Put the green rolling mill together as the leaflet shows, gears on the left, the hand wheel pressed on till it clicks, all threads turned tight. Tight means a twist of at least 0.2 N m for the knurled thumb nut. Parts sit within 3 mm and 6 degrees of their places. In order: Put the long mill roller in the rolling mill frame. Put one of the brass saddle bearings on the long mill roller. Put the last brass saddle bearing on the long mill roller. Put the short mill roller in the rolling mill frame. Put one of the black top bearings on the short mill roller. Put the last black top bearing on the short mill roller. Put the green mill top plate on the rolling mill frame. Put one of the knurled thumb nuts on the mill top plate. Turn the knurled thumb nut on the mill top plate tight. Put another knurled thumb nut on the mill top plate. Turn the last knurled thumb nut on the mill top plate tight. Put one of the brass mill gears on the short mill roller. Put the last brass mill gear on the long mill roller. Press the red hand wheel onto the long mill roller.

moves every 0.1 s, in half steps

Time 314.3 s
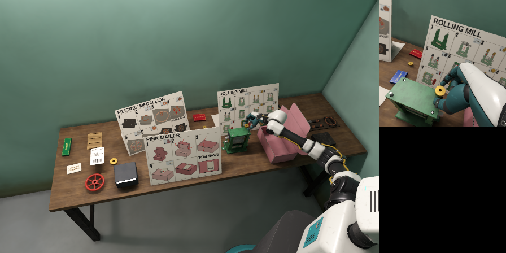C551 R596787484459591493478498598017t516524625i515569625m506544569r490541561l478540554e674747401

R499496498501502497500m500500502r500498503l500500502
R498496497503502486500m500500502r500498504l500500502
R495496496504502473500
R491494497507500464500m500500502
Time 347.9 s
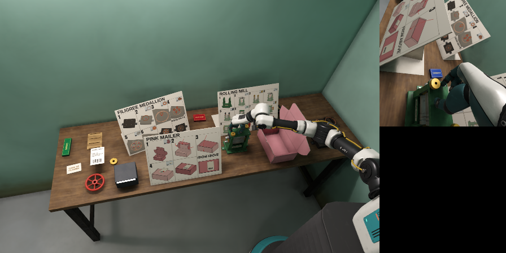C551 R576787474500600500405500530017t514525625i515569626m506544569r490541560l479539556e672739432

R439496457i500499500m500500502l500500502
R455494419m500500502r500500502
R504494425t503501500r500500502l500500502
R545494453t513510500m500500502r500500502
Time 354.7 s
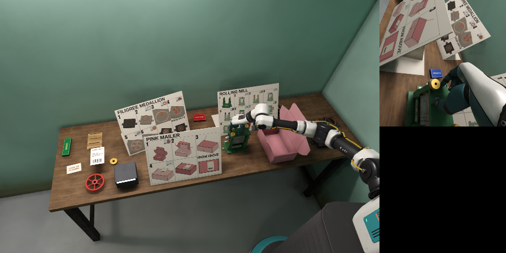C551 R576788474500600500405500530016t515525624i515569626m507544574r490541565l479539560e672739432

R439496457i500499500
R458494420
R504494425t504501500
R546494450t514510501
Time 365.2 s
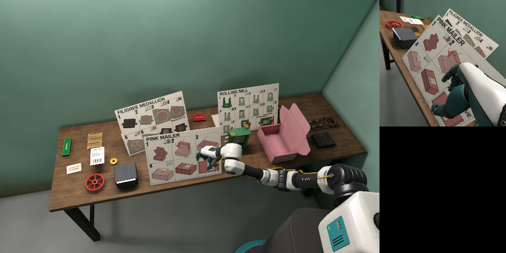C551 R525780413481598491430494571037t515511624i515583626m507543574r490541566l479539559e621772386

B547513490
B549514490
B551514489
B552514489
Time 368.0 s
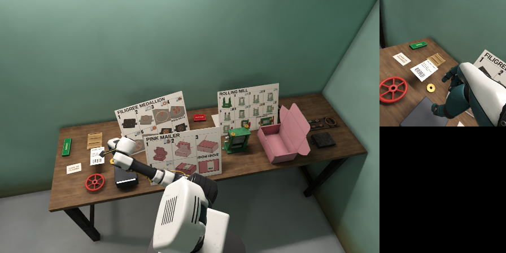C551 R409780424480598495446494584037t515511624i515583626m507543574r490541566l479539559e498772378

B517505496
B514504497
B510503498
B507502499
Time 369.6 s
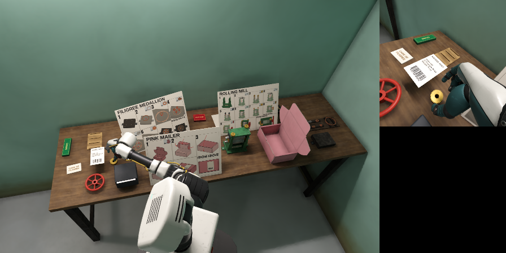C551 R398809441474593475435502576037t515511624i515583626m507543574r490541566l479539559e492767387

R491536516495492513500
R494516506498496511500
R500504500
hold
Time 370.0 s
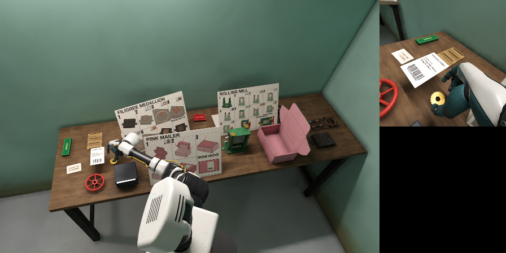C551 R397814444468590471433500574037t515511624i515583626m507543574r490541566l479539559e491765388

hold
hold
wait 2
R499496498
hold
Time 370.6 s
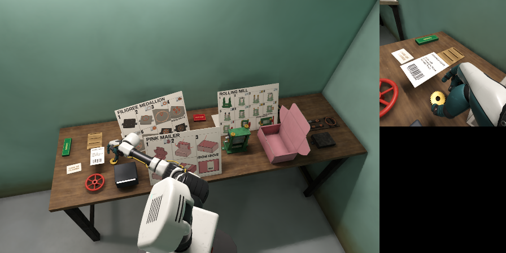C551 R397814444468590472433500574037t515511624i515583626m507543574r490541566l479539559e491765388

hold
hold
R501518497
R501540497499498498500
R501554497
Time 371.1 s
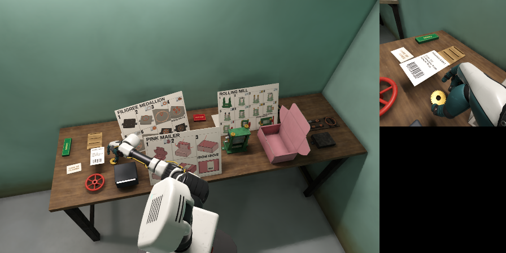C551 R397818443469590471433500574037t515511624i515583626m507543574r490541566l479539559e489766387

R502550499
R502542499
R503532498
R501514497
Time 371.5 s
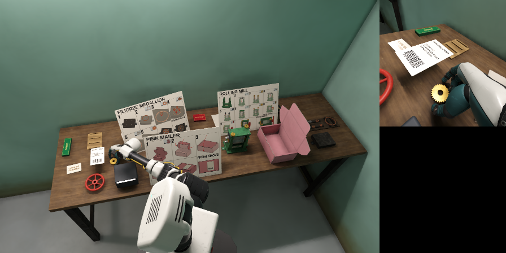C551 R397827444469590471432501573037t515511624i515583626m507543574r490541566l479539559e485765386

hold
R501496497
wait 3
Rt500505500i500496500
hold
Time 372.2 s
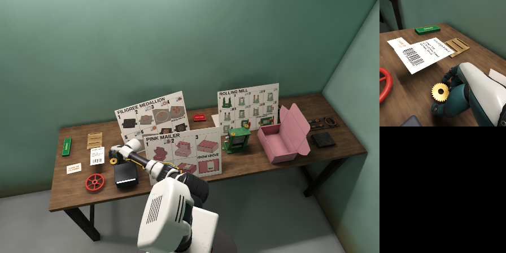C551 R397828444469591471432501574034t515513624i515581626m507543574r490541566l479539559e485765385

Ri500496500
Rt500504500i500495500
Rt500504500i500495500
Ri500495500
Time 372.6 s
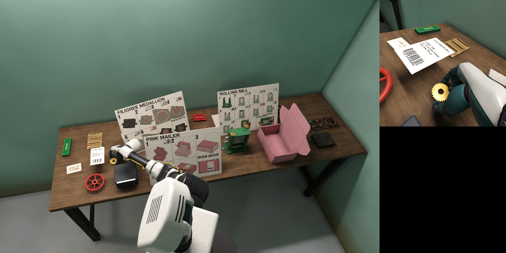C551 R397828444469591471432500574027t515518624i516576626m507543574r490541566l479539559e485765385

Rt500504500i500494500
Rt500504500i500494500
Rt500504500i500497500
Rt500503500i500496499
Rt500508499i500490498m500500498r500500498l500500498
Rt500513497i501485496m500500497r500500497l501500497
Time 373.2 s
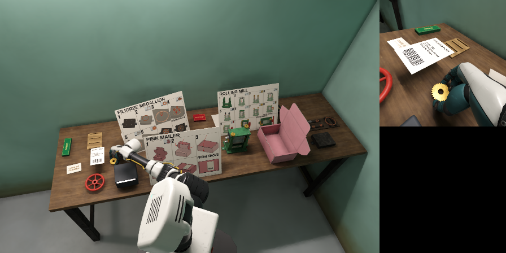C551 R397828444469591471432500574023t515520625i515573626m507543573r490541565l478539559e485765385

R501492497t501514497m500500497
R501464497t501516497i502484497m500500497r500500497l501501497
R502432499502500499500t500511498i501489498m500500497r500500497
R506406501498498494500t500510498i501491498m500500497l501501498
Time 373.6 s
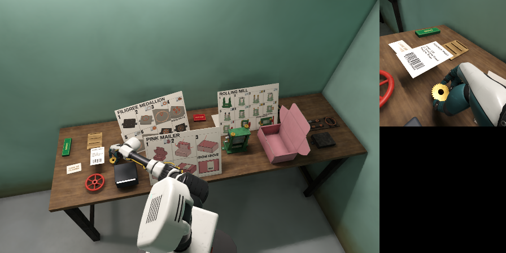C551 R397823444469591471432501574022t515520624i515571626m507543569r490541561l479540555e487766386

R511398502495494489500t501511498i502489498m500500497r500501497l500500498
R528404510489490483500t501513498i502488498m500500497l500500498
R548418518485486478500t501514497i502486497m500500497r500501497l500500498
R576438526485486481500t501516497i501484497m500500497l500501498
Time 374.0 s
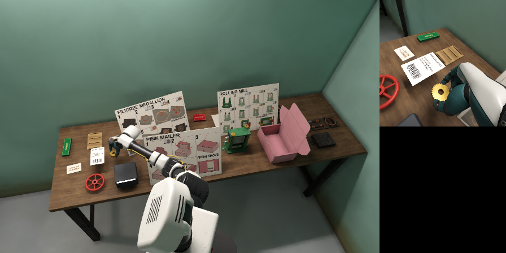C551 R400808445478592466430509571022t515521624i515572626m507543566r490541559l479540553e491761394

R596454527487488487500i502484496m500501498r500501498
R611472524489488491500m500501498
R614484519492488491500m500501499l500501499
R612486516494490492500
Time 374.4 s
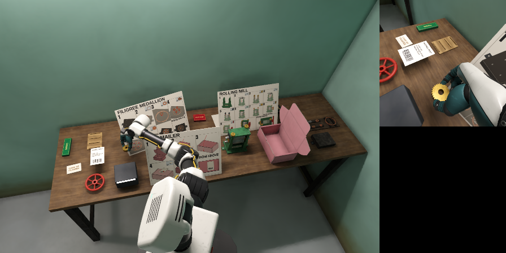C551 R421801450491590457425522563022t515521624i515571626m507545563r490542557l478541551e507752404

R607484512496492491500
R589476510498494489500
R572476509498496487500
R541480506499496491500
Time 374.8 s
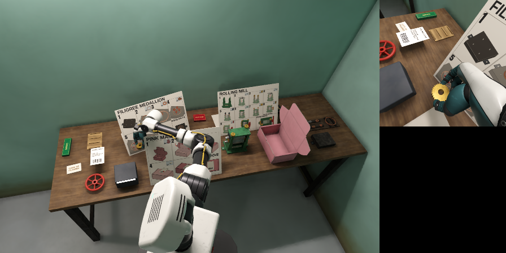C551 R440798453499590456424528559022t515521624i515571626m507545563r490542556l478542551e523737412

hold
hold
hold
hold
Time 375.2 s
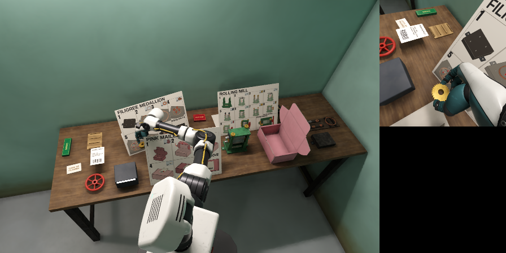C551 R442797454501589455424530558022t515521624i515571626m507545563r490542556l478542551e524735413

B499499501
B497497505
B493493511
B488489518
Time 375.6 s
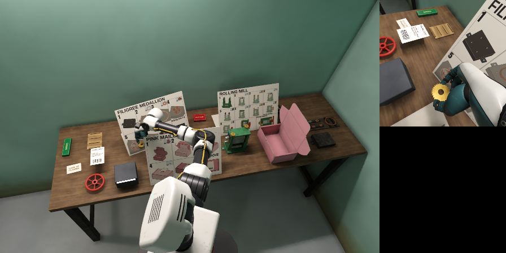C551 R441797453502589455423530557022t515521624i515571626m507545563r490542556l478542551e524735414

B484485524
B481482529
B477478534
B474476538
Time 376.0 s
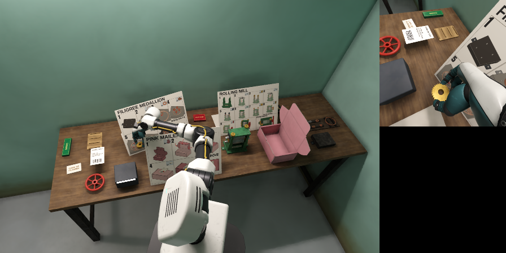C551 R438797453505589455419530551022t515521624i515571626m507545563r490542556l478542551e524735420

B473473541
B472472544
R501496497 B470470547
Rt502515497r499501499 B469470548
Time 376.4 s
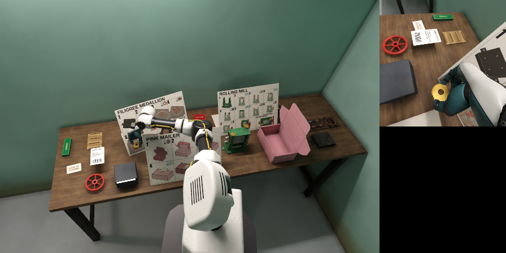C551 R433797452511589456413530540022t515521624i515571626m507545563r490542556l478542551e522735431

B469469547
B469470546
B470471546
B472473543
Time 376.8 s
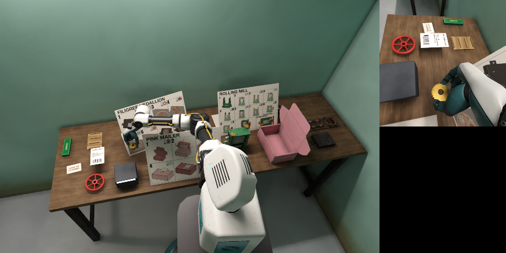C551 R428797451516589458409530528022t515520624i515571626m507545563r489543556l478542551e519735441

B473474540
B476476536
B479479532
B482483527
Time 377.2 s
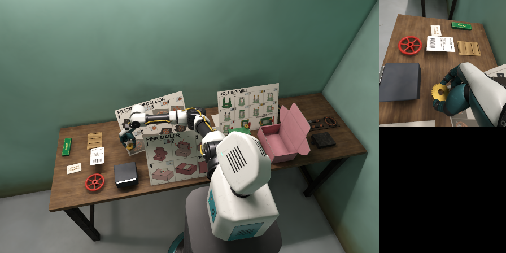C551 R424797450521589460406530517022t515520624i515571626m507545563r489543556l478542551e516735450

B485487522
B490491516
B494494510
hold
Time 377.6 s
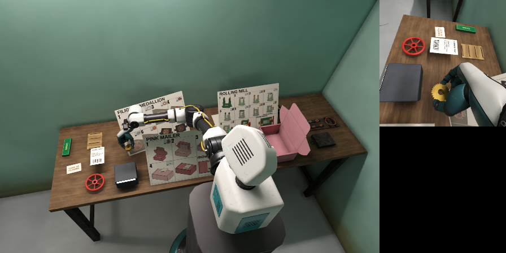C551 R422797448523589461405530513022t515520624i515571626m507545563r489543556l478542551e514735453

hold
hold
hold
hold
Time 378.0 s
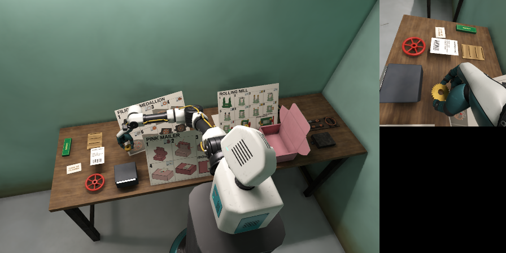C551 R422797448523589462405530513022t515520624i515571626m507545563r489543556l478542551e514735453

R507496500499500498500
R529502504498496489500
R556508511495492479500
R579512517491488470500
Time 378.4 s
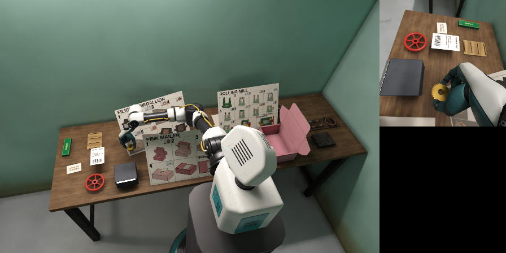C551 R427798449530587461407536510022t515520624i515571626m507545563r489543556l478542551e515733455

R591510520491486465500
R602508523489484462500
R609508525489484462500
R612508526487484463500
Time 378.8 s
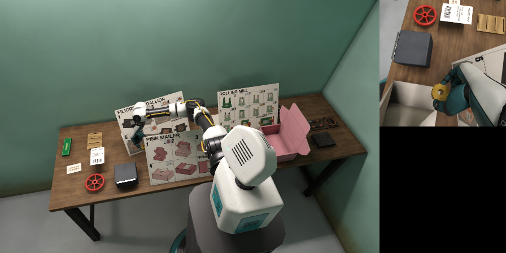C551 R446800454553574459418557498022t515520624i515571626m507545563r489543556l478542551e516727457

R613508525489484462500
R616510525489484462500
R619510523489484462500
R622510519489484462500
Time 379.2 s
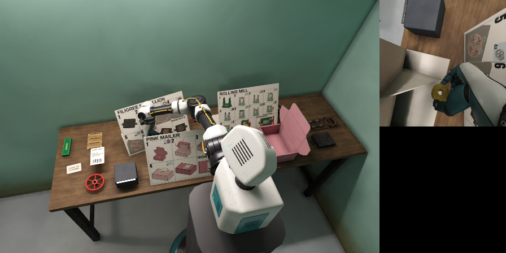C551 R468803459573556460435575486022t515520624i515571626m507545563r489543556l478542551e518724459

R622508516489482462500
R624508515487482463500
R623506518488484465500
R624502520489486466500
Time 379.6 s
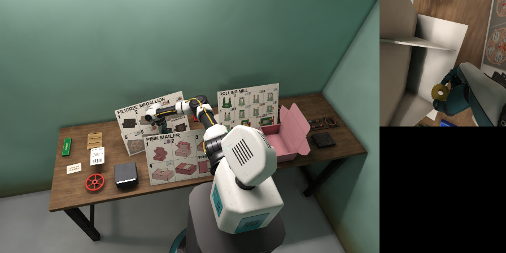C551 R492804464588533466457586473022t515520624i515571626m507545563r489543556l478542551e522725459

R626498521490486468500
R624494522491488470500
R624494522490488471500
R623492521491488472500
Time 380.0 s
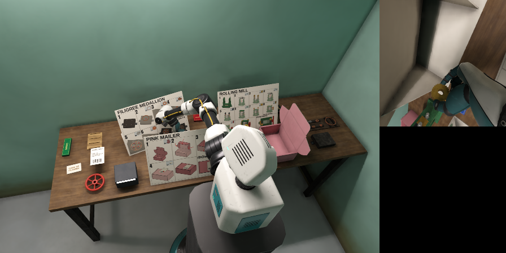C551 R516804469595513472477591465022t515520624i515571626m507545563r489543556l478542551e527723460

R623492518491490472500
R623490514490490475500
R623494506489490476500
R617496498489490476500
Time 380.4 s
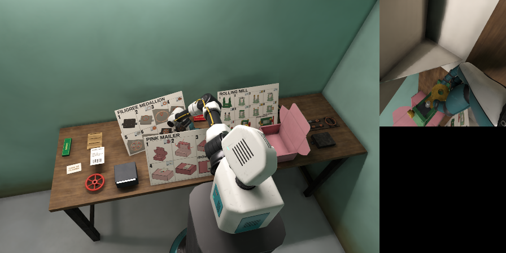C551 R540803473597494478495590458022t515520624i515571626m507545563r489543556l478542551e533723461

R609498489489492476500
R589498486489494481500
R568498486491494487500
R537498490
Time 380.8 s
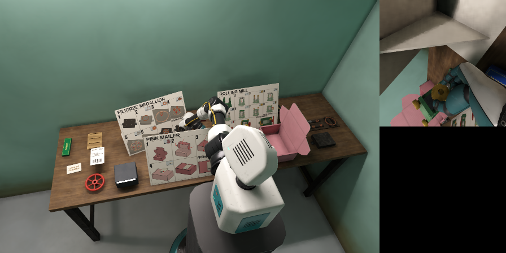C551 R558803472597480483509587451022t515520624i515571626m507545563r489543556l478542551e541727460

R513496494
hold
hold
hold
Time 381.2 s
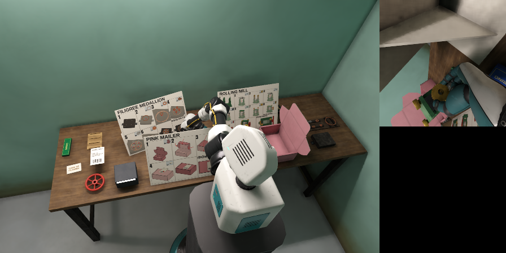C551 R560803472597480484510587451022t515520624i515571626m507545563r489543556l478542551e542727460

hold
hold
R497492495
hold
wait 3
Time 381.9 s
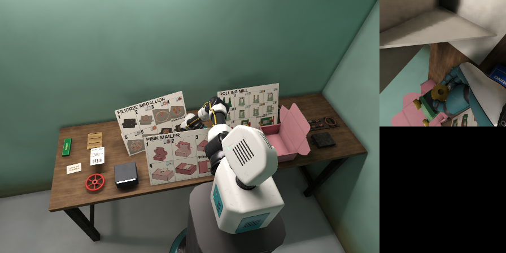C551 R559803472597480484510587451022t515520624i515571626m507545563r489543556l478542551e542727460

R501496494501500497500
hold
R506494494
R508492497
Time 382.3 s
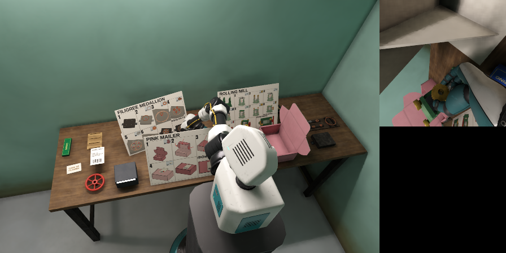C551 R560803471596478484511586451022t515520624i515571626m507545563r489543556l478542551e542727460

R508494497
R506496498
R509496499
R512494499
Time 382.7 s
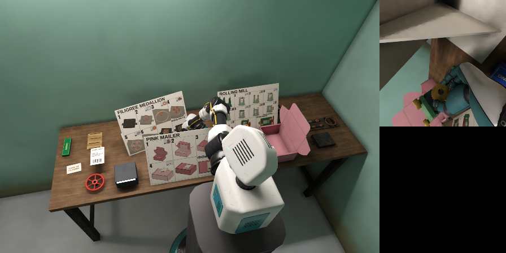C551 R562803472596478484511587451022t515520624i515571626m507545563r489543556l478542551e543727460

R512494499
R512494499
R512494499
R512494499
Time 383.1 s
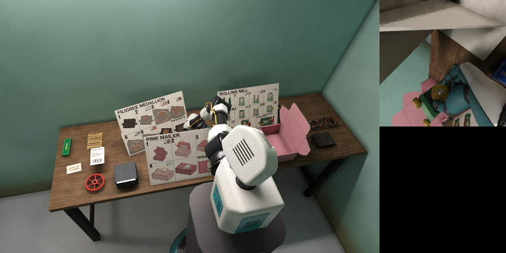C551 R564803472596478484511586451022t515521624i515571626m507545563r489543556l478542551e543726460

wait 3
Rt501508499i501493499
Rt500499500i500499500
Rt500498500i500502500
R492492496t500496500i500504500
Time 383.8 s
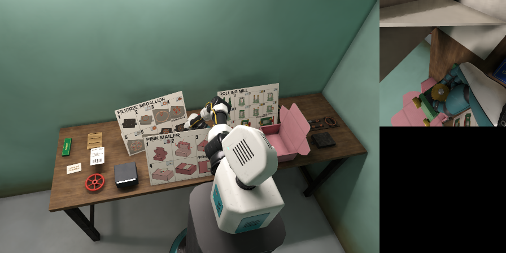C551 R565803472596478484511586451025t515519625i515573626m507545563r489543556l478542551e544726460

R466486492501500502500t500490500i500510500m500499503r500499502l500499501
R431482491501498504500t500492500i500511500m500500506r501497503l501497503
R401482500498492511500i500507500m500500506r500499505l501498505
R385486512498486518500t500499500i500501500m500500506r500499503
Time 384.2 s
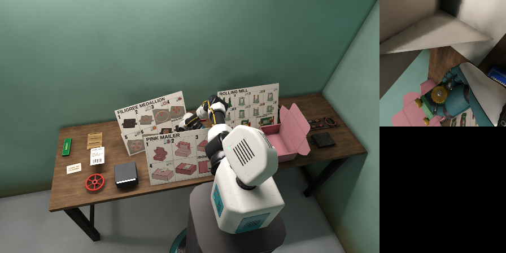C551 R554801472597481486509587451038t515511625i515584626m507544568r490541559l478539554e538725461

R381484520498482523500m500499505r500501505l500500502
R381484520501480526500m500499504r500499505l500501503
R384480518501480526500r500499505
R384480514500480529500m500500502l500500503
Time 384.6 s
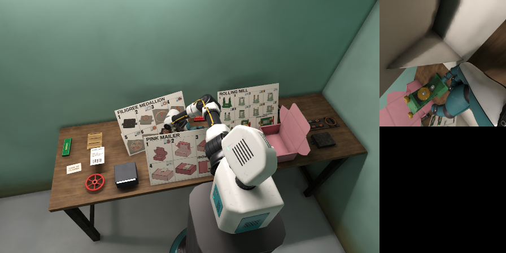C551 R531800476600498499501587451037t515511625i515583626m507543573r490540565l478540557e530724461

R381478510500478532500
R382476507500476532500
R385474505501476533500
R387472501501476533500l501500501
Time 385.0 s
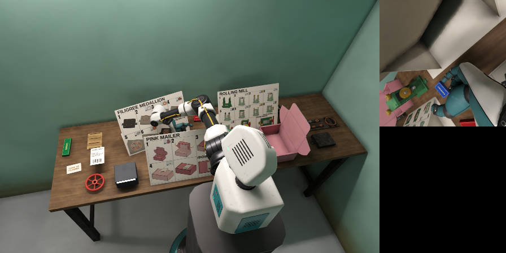C551 R508797479597519514490586450037t515511625i515583626m507543575r490540566l478539559e524724460

R392468501501478533500
R395464498501478533500
R399458501501478533500
R399452501501476533500
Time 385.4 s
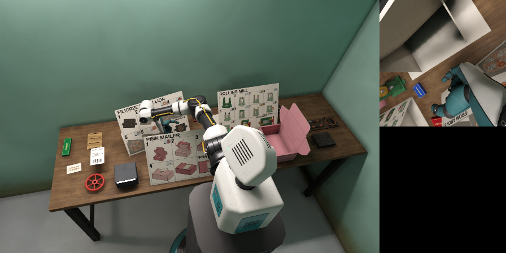C551 R486792480587540528479583448037t515511625i515583626m507543575r490540566l479539560e518724459

R402446501501476533500
R403440500501476533500
R406434501501476533500
R411430500501476533500
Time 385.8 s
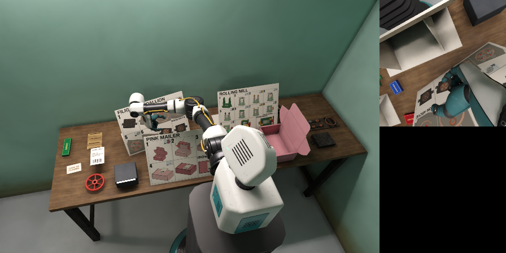C551 R466782481571558540469577444037t515511625i515583626m507543575r490540566l479539560e513724457

R417428498501476533500
R418426497502478535500
R423428497501478533500
R425428496501478533500
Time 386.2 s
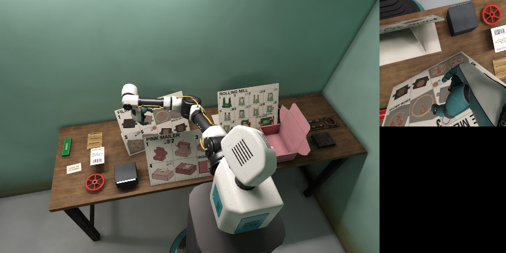C551 R449769482549571550462569439037t515511625i515583626m507543575r490540566l479539560e509722456

R429430495499476534500
R432432495500478536500
R436432495502478535500
R438434494502478535500
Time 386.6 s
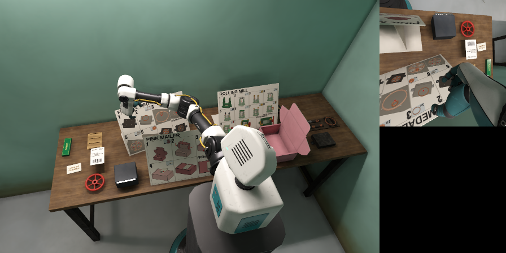C551 R434756481524580555457560433037t515511625i515583626m507543575r490540566l479539560e505720456

R439438495501478533500
R443440498501480533500
R450448498500482529500
R460454498502486525500
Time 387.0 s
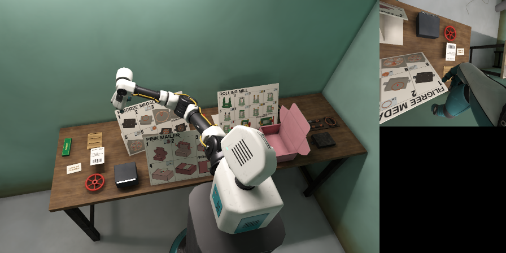C551 R421746481499582557454550427037t515511625i515583626m507543575r490540566l479539560e502719455

R476470497501490516500
hold
hold
hold
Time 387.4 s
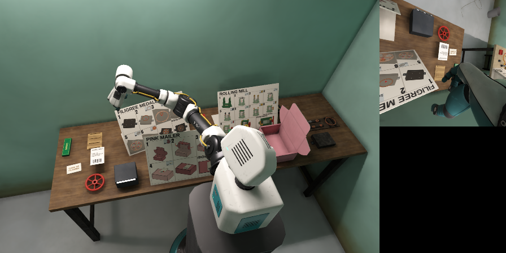C551 R418742481490582557454547425037t515511625i515583626m507543575r490540566l479539560e502719454

hold
hold
R505498497
hold
R506498498
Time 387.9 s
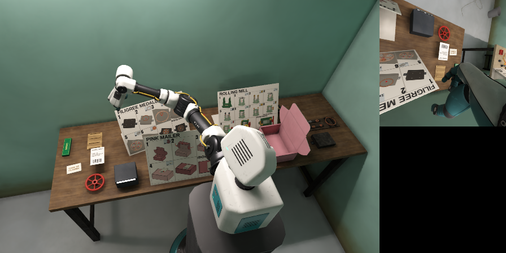C551 R418742481491582557454547425037t515511625i515583626m507543575r490540566l479539560e503718455

hold
hold
hold
hold
B496500495
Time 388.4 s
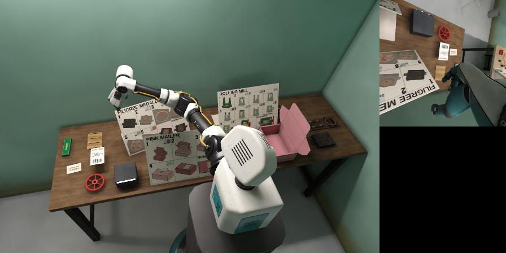C551 R418742481491582557454547425037t515511625i515583626m507543575r490540566l479539560e503718455

B489500487
B481499477
B473499467
B466499458
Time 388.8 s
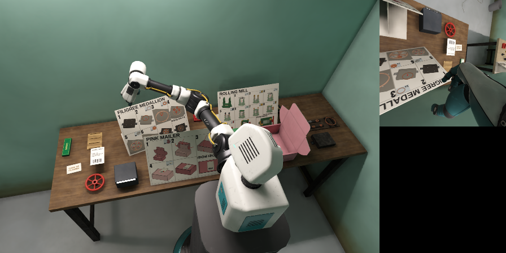C551 R437743493495582558449548429037t515511625i515583626m507543575r490540566l479539560e518717460

B459500449
B453500441
B447501435
B442501429
